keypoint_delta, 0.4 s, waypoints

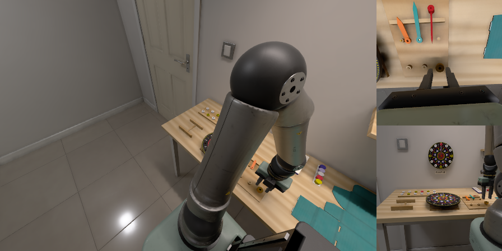R 327 614 228, -2 100 -2, 71 0 -71, 32. Base. Camera 672, 0 72 70, 100 0 0

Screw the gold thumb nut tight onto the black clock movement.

R501531498500499500501499500
